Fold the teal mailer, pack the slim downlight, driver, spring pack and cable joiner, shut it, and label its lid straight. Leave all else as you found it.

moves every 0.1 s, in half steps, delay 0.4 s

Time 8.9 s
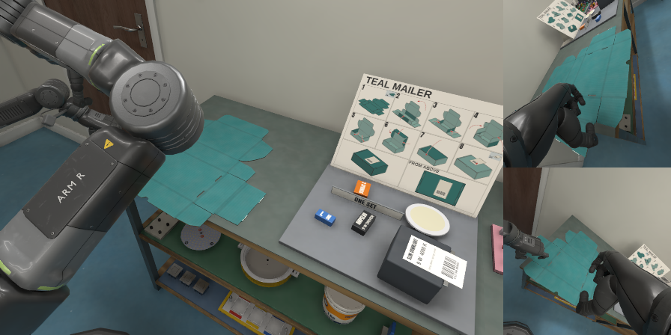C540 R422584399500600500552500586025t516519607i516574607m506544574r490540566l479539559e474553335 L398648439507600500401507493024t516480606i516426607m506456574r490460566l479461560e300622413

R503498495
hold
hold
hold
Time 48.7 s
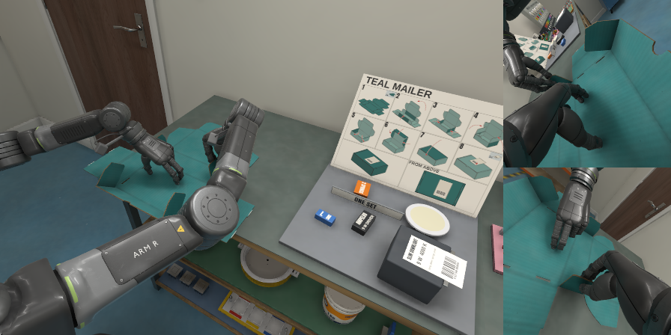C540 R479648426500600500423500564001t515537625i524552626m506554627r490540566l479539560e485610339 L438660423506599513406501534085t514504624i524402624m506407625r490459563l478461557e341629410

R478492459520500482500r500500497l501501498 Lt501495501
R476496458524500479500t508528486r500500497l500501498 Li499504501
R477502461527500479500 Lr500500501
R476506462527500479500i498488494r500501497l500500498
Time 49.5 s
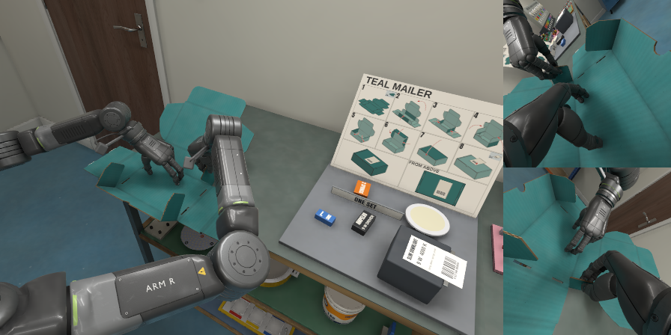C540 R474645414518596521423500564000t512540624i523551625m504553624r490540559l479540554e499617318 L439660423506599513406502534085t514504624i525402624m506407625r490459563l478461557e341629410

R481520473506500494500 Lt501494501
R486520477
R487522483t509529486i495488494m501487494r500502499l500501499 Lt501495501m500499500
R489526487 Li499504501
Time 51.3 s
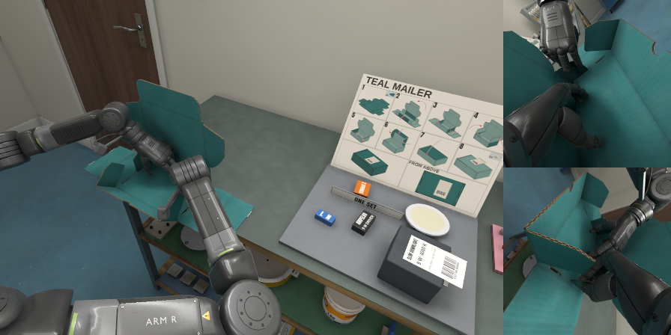C540 R467654403532586540423499564000t512539624i524550624m501552624r490543556l478542551e502625301 L438660423506599513406501534081t513502624i524402624m506410625r490460562l479461556e341629410

L465434493491498504500t501487495i500515497m500515497r499499498l500500498
Lt498519506i502496502m500495503r500501508l500502507
Rt511530485i494484491 L497498498m500491505r500501506l500502505
hold
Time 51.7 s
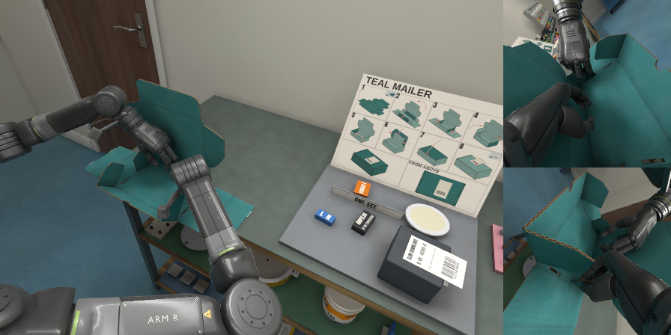C540 R466654403532586540423499564000t513539623i524550624m502552624r490543556l478542551e502625301 L437646423505599512406500534019t516463621i522429625m506428623r490459559l479459554e341622412

R500498500500500500500 L500498500i500497501m500498501r500500502l500500502
Ri497486493 Lt500502501
Lr500500502
hold
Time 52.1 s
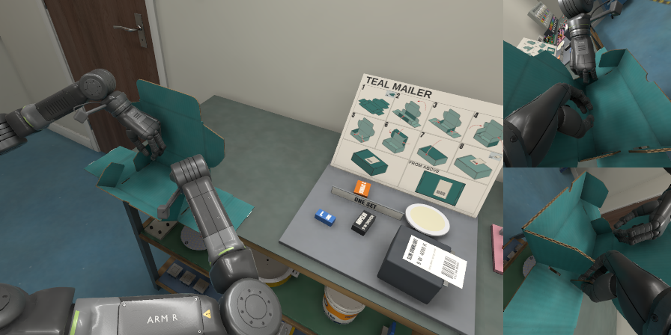C540 R466654403532586540423499564000t513539624i524550624m502552624r490543556l478542551e502625301 L432638422503600509405500533018t516467622i524435624m506434624r490460563l479461557e339619414

Ri495484492
R499508497 L490494497498500499500
R502516497496502502500 L460476490488500500500
R505524496495502501500 L427460482478502498500
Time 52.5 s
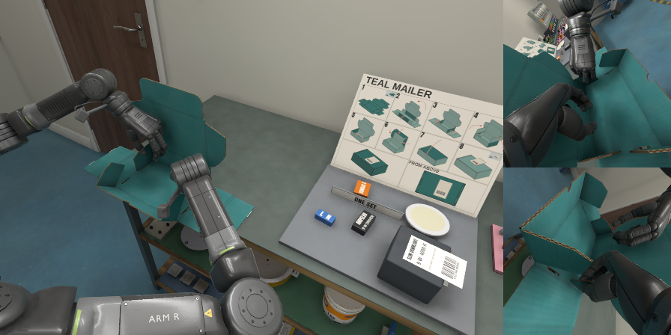C540 R466653404532586540423499564000t513539624i524550624m502552624r490543556l478542551e502624301 L432638422503600508406500533028t515475624i524432625m506432625r490460565l478461559e340619414

R505522496 L409468481467514489500
L411490482458526480500
L420516485457532474500
Rm503486492 L438528486463528476500
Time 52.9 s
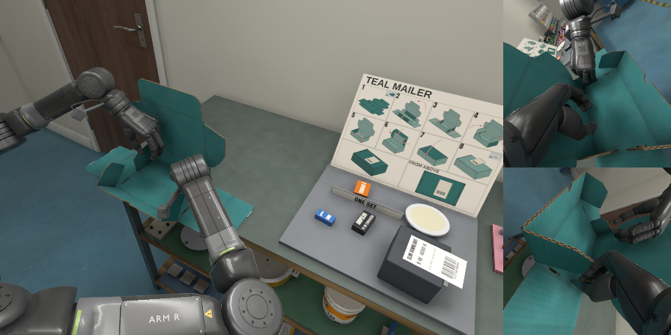C540 R466654403532586540423499564000t513539624i524550624m502552624r490543556l478542551e502625301 L429636421503600505406501533028t515475625i524432625m506432625r490460566l478461559e337619414

L466522491478516487500
L488508497
Rm501489495
L501500498500502500500
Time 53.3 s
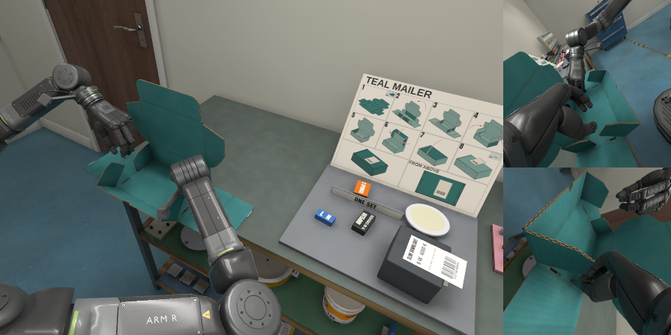C540 R466654403532586540423499564000t513539624i524550624m502551624r490543556l478542551e502625301 L412633416513597479412521543028t515475625i524432625m506432625r490460566l478461559e323625411

Rt511531484i495484491m500490495
Rm498492496
hold
hold
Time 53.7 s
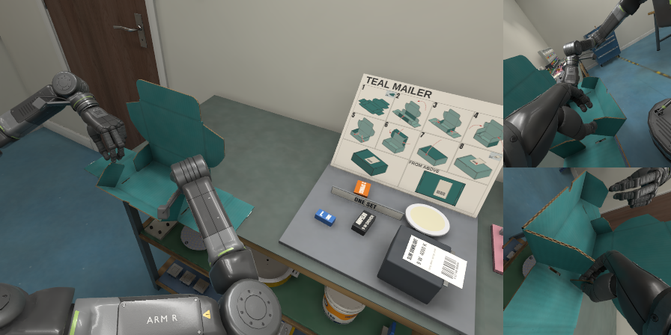C540 R467654403532586540423499564000t513539624i524550624m506552624r490543556l478542551e502625301 L408636415518593469417531547028t515475625i524432625m506432625r490460566l478461559e320629409

Rt511530485m498490495
L503500499
hold
Rt512530485m499489495
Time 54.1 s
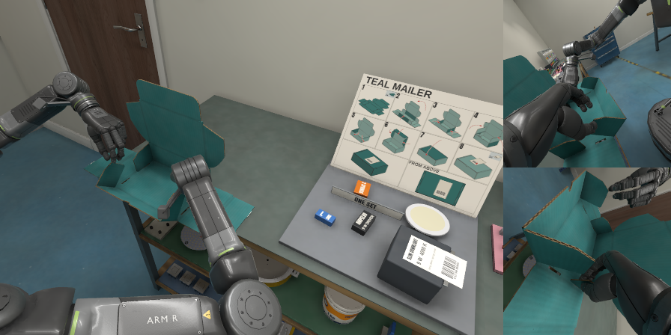C540 R467654403532586540423499564000t513540623i524551624m507552624r490543556l478542551e502625301 L408636415518593469418531547028t515475625i524432625m506432625r490460566l478461559e320629409

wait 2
Rm500488494 L501510498t500496500i500504500m500503500
R504520498 L499524497t500494500i500505500m500505500
L500532496i500505500
Rt513530485m499489495 L499532497t500495500i500505500m500505500
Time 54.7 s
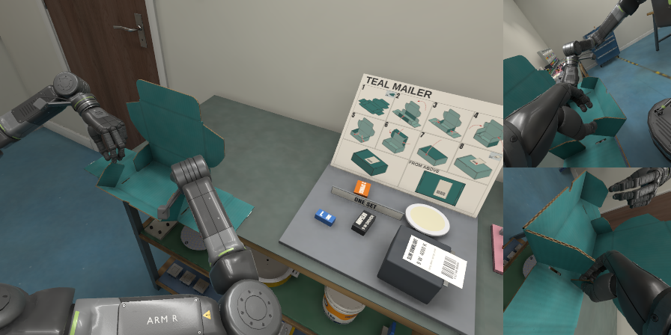C540 R467654403532586540423499564000t513540623i524551624m505552625r490543556l478542551e502625301 L408636415518593469418531547028t515475625i524432625m506432625r490460566l478461559e321629409

L499530497t500495500i500505500m500505500
L499528497499502502500t500495500i500506500m500505500
Rt513530484m497491496 L501518498t500495500i500506500m500505500
Lt500495500i500506500m500505500
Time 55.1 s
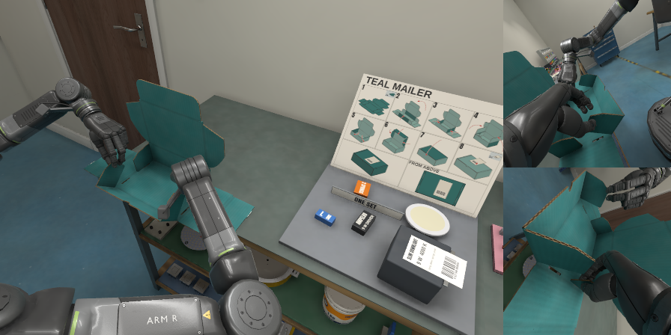C540 R467654403532586540423499564000t513540623i524551624m507552624r490543556l478542551e502625301 L408641415517593469418531547018t515469625i524437626m506437625r490460566l478461559e320631408

Lt500495500i500506500m500505500
Rm498489495 L502500501t500495500i500505500m500505500
L508504510t500498499i500502499m500501500
L515510518t501486495i498507497m500504498r500500499l501500499
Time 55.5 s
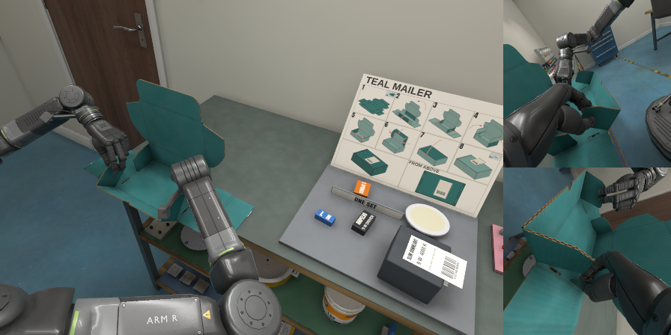C540 R467654403532586540423499564000t514540623i524551624m508552625r490543556l478542551e502625301 L408646414517593468418531548006t515464625i524443626m506443625r490460566l478461559e320633407

L518516525t502474488i496513494m499509494r500500497l501500497
L518518525t502468484i496515493m499514492
L516520524t502470485r500500497
Rt514530484 L517522522t501472486i497515493m498514491r500500497l501500498
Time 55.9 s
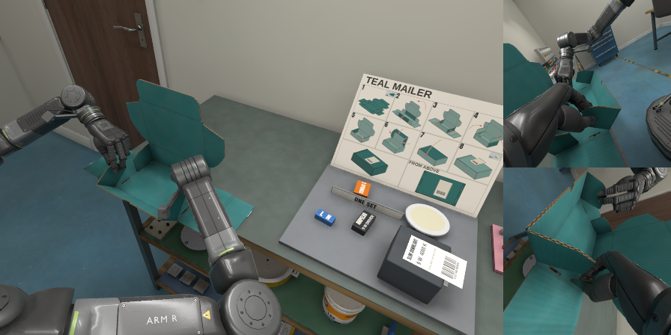C540 R467654403532586540423499564000t514540623i524551624m508552625r490543556l478542551e502625301 L408646416517593468418531548002t516463625i524446626m506446626r490460566l478461559e320633407

L516528519l501499498
L516530516m496515491r500500497l500499498
L511526509t499474487m498516490r500500497l500500498
L507522504
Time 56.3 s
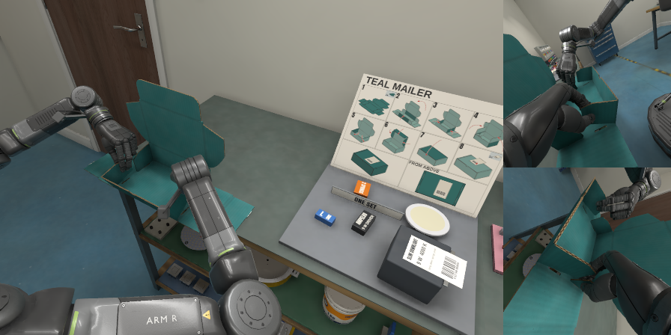C540 R467654403532586540423499564000t514540623i524551624m508552625r490543556l478542551e502625301 L411649421516593468418531548000t518459624i524447625m509446626r490460562l479461556e325633408

L502522501t499475488m495517489r499499498l500499498
L501522498
L501524498499500502500
Rt515531484i495484492m497488494 L500526500t500476488m497518488r500499499l500499499
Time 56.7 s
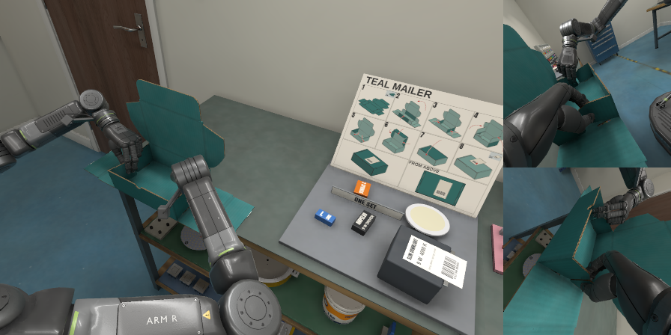C540 R467654403532586540423499564000t514540623i524551624m508552625r490543556l478542551e502625301 L414654423516593467418531548000t518457623i525447625m510445626r491460559l479460554e329633408

L500528500t502474487m498516491
hold
Ri495483491m501486492 Lr500498499
L500526500
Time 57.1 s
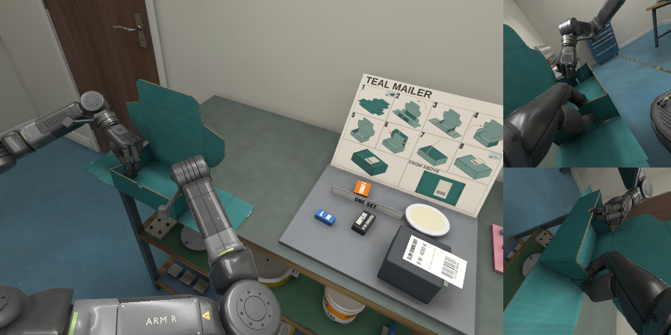C540 R467654403532586540423499564000t514540623i524551624m508553625r490543556l478542551e502625301 L414655423517593468419531549000t517457623i525447625m507444626r490459557l478459552e329633408

Rt515531483i496484492
R504516498t508516494i499491497m499493497
R501510498t499500500i502499500m497499500 L498526499499496502500
R501504498497500501500t500499500i503500500m497501500 L499526497502496501500
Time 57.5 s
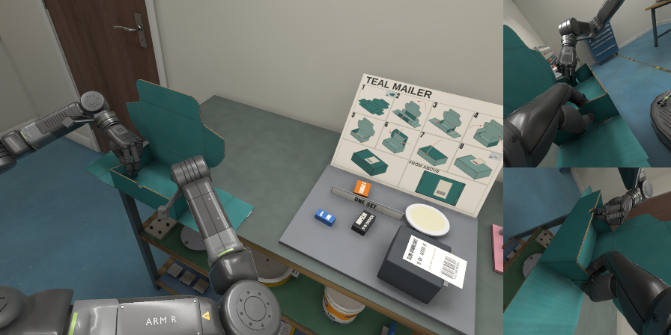C540 R467654403532586540423499564000t514540623i523551624m505553625r490543556l478542551e502625301 L414655423517593469419531549000t517457623i525447625m508444627r490458556l478458551e330633408

R501496498500500500500t500498500i501501500m499501500
R501482498t501499500i501502500m499502500
R500462500t501498499i500502499m499502499 L498524499
R505442496501502503500t501492500i501511499m500509499r500498504l500498503
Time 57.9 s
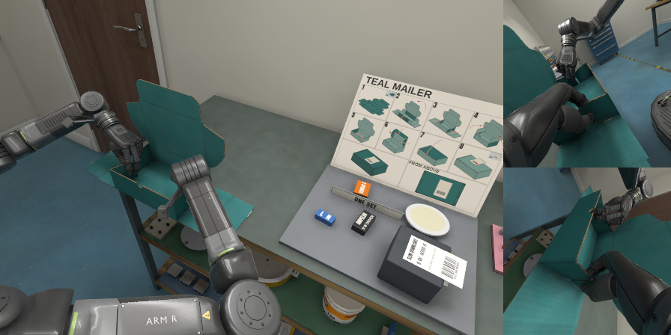C540 R467654403532586539423500564000t513538624i522552625m505553625r490543556l478542551e502625301 L414655423517594469419531549000t518457623i525446626m508443627r490457556l478458551e329634408

R512428488501502510500t501487500i500516500m501514500r500499503
R528440461504504524500t500487501i500515501m502514501r500498507l501498506
R549474427508508545500i500509501l500500504
R561508401510512557500r500500504l501500502
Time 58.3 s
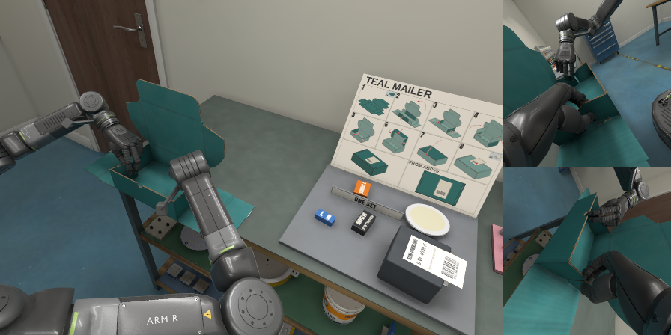C540 R467649403532586539423499564004t514536623i524554625m504556625r490543556l478542551e503623302 L414655423518594470419531549000t517456623i525446626m508443627r490457556l478458551e329634408

R565518399511512560500m501501500r500500502l500500502
R561518406511510556500i500501500r500500502
R556518415510510553500
R552518421508510549500r500500502l500500501
